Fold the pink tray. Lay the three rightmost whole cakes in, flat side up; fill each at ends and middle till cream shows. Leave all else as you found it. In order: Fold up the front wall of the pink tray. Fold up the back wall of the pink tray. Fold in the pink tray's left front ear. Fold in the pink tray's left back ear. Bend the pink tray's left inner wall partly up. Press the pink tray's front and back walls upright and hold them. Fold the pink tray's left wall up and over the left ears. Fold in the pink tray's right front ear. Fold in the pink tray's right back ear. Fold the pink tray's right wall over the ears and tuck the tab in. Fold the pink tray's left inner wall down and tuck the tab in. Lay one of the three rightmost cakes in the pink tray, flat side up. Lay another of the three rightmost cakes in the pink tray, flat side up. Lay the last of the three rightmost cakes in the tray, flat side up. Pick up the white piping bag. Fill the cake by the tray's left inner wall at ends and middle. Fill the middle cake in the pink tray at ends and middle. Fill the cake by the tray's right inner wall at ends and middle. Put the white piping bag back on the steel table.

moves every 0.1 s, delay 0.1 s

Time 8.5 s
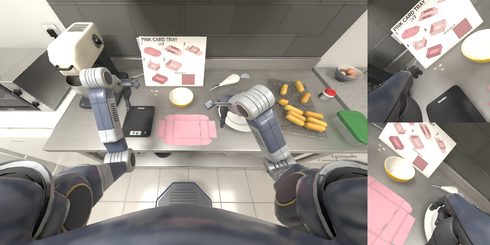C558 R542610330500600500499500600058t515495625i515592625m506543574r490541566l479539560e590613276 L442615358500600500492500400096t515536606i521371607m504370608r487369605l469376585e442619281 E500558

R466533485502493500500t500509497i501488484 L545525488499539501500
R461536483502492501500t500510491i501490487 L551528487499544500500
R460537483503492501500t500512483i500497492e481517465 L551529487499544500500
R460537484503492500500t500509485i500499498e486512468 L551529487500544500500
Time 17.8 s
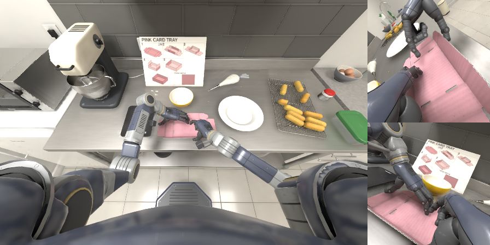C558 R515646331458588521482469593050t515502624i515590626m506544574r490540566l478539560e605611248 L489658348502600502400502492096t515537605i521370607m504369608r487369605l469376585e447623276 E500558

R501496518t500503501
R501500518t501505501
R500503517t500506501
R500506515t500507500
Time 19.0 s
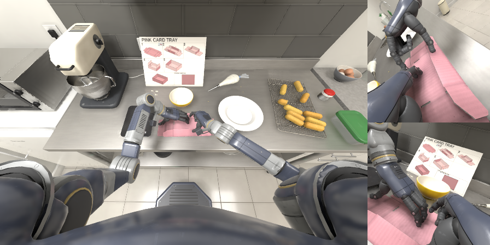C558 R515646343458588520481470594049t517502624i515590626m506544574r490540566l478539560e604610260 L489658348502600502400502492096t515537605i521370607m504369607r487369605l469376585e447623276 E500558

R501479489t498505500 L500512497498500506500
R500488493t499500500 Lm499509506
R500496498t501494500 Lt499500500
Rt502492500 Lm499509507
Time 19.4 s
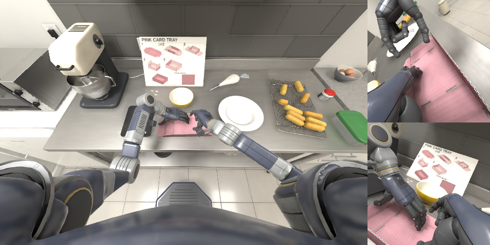C558 R515638339458588521482469593040t513511625i515590626m506544574r490540566l478539560e605609257 L489658348502600502400502492096t515537605i521370607m505369607r487369605l469376585e447623276 E500558

hold
hold
hold
R500501500
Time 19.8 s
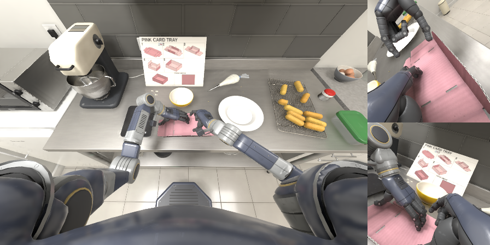C558 R515637339458588521482469593048t515504625i515590626m506544574r490540566l478539560e605609257 L489658348502600502400502492096t515537605i521370607m505369607r487369605l469376585e447623276 E500558

Lt499499500
Lm498510507
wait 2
R503492499500497499500 L500502497
R507486498500492497500 L500491497
R515490496501483493500e533455522 L500479499t501500500
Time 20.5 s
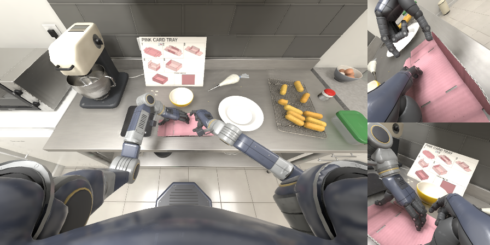C558 R515637338458588521481469593048t515504625i515590626m506544574r490540566l478539560e607608258 L489658347502600502400502492096t514537605i521370607m504369608r487369605l469376585e447623276 E500558

R520497492502475489500e538435526 L500469499t501501500
R520500491502476490500e530430527 L500470497m501494496
R514499494501484494500e516447521 L499485497m501492494
R508500497501490496500e507464516 Lm501493495
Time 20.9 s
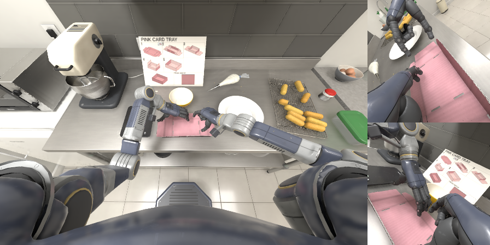C558 R523634335465593510448472581048t515504625i515590626m506544574r490540566l478539560e620583267 L488647346497600500400497492096t515536606i521370607m503377614r487369605l469376585e446621278 E500558

R505501497500492497500e503468516
R505501497500492497500e501463519 L499500500
R505500497501492497500e499459520 Lm500499499
R505501495500492497500e494461521
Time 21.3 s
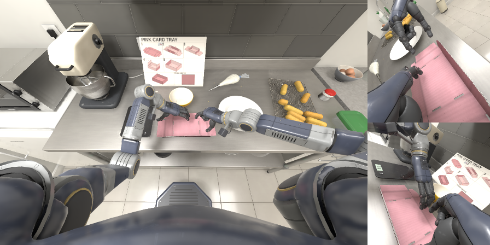C558 R527634334469595506436474572048t515504625i515590626m506544574r490540566l478539560e623567274 L488646346496600500400496492096t515537606i521370607m504370609r487369605l469376585e447621279 E500558

R506501496500492497500e493466517 Le500500500
R506500498501493496500e499491503
R506500498501492496500e506524485
R513501494501484493500e508541475
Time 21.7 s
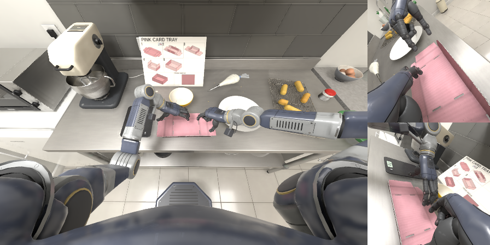C558 R530635333474596504427477564048t515504625i515590626m506544574r490540566l478539560e622555279 L488647346496600500400496492096t515537606i521370607m504370608r487369605l469376585e447621278 E500558

R520501491502475490500
R525501490502469488500
R527502489502465486500e497501507
R525503489502467486500e496490514
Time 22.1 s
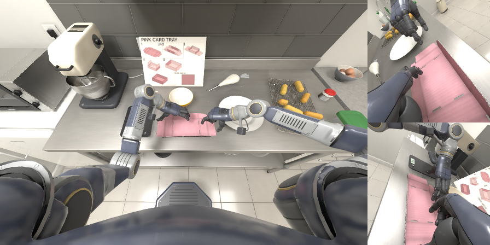C558 R539636330487599500407488535048t515504625i515590626m506544574r490540566l478539560e624567272 L488646346496600500400496492096t515537606i521370607m504370608r487369605l469376585e446621279 E500558

R519502492502475489500
R511501495501484493500
R505500497
hold
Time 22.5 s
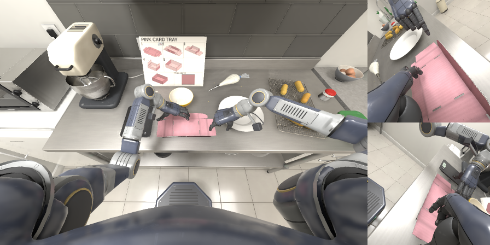C558 R548636326503600500400503497048t515504625i515590626m506544574r490540566l478539560e623564276 L488646346496600500400496492096t515537606i521370607m504370608r487369605l469376585e447621278 E500558

hold
hold
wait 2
R498499498
R497499497
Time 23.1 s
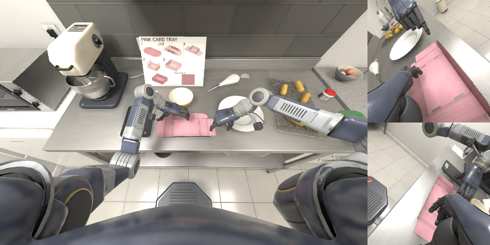C558 R549636327503600500400503497048t515504625i515590626m506544574r490540566l478539560e623564276 L488646346496600500400496492096t515537606i521370607m504370608r487369605l469376585e447621278 E500558

hold
R499500499
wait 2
Lt501498503i499503503m500506503r500501500
Lt502492508i497510509m500534508r499516506l500503503
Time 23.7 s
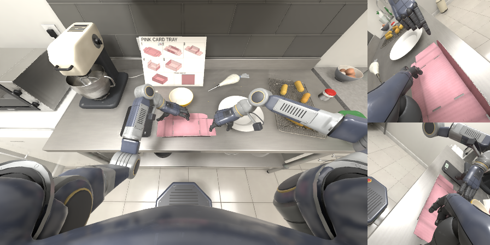C558 R548637326503600500400503497048t515504625i515590626m506544574r490540566l478539560e623564276 L488646346496600500400496492096t515537606i521370607m504370608r487369605l469376585e447621278 E500558

Lt502485512i495515512m501570493r500563505l502532520
Lt499481513i495524514m502574470r502584476l507571510
Lt501484510i497516509m502548463r503566457l509578475
Lt502490505r503528462l506548457
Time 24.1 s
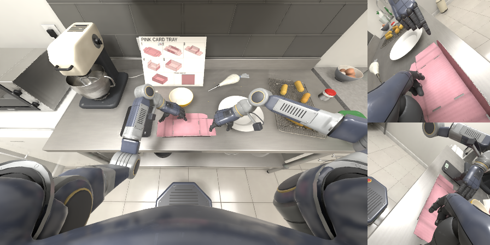C558 R548637326503600500400503497048t515504625i515590626m506544574r490540566l478539560e623564276 L488646346496600500400496492096t516523618i517385620m505438602r487432608l472412605e447621278 E500558

Lt500495502m501504490r501505483l503514468
Lm500502495l501501490
Lt498499500r500500496l501500495
Lt499497501i500503501l500500496
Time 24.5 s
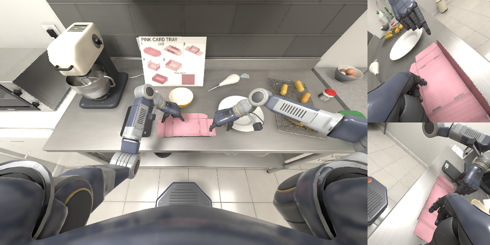C558 R548637326503600500400503497048t515504625i515590626m506544574r490540566l478539560e623564276 L488646346496600500400496492072t516513623i515396624m506456576r490460570l479461564e447621278 E500558

L501500497t499489501i499511501r500500497
L505500494500501500500t500485501i500512501
L510501489500502499500t500494501i500505501
L514502486500502499500t500485501i500512501m500500498r500500498l500500498
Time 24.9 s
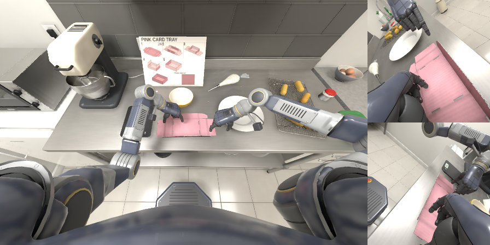C558 R548637326503600500400503497048t515504625i515590626m506544574r490540566l478539560e623564276 L489647345496600500400496493055t515502625i515407626m506457575r490460566l479461560e447621278 E500558

L516502485500502499500t500499500i500501500m500500499r500501500l501500500
L516501484500502499500t501486500i501512500m500500498r500500499l500500499
L515502484500502499500t502475497i502523498m501500497r500500497l500499498
L513504484500503499500t500502499i500497499m500500501r500500501l500500501
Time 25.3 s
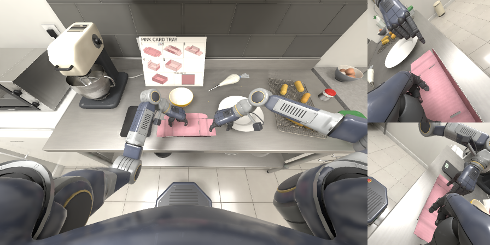C558 R548637326503600500400503497048t515504625i515590626m506544574r490540566l478539560e623564276 L495647340498600500400498495045t515494625i515412627m506457574r490460565l479461559e448623274 E500558

L509507483t499512499m500500502r500500502
L504510482r500500502l500500502
L500509485
L499506489
